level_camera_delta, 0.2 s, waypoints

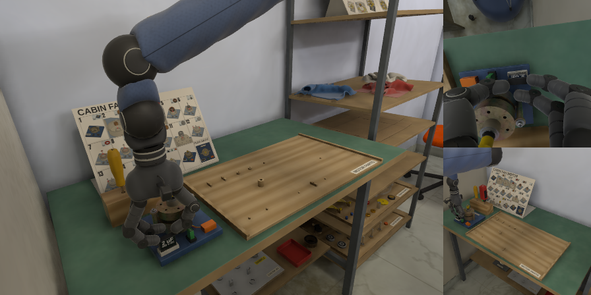R -148 392 463, 1 100 -2, -90 0 -43, 17, tips 0 -25 159, 15 25 160, -15 5 158. Base. Camera 445, -3 39 92, 100 7 0

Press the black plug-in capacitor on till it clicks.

R501499499500500501486t500505497i500493497m500500500 B500500500
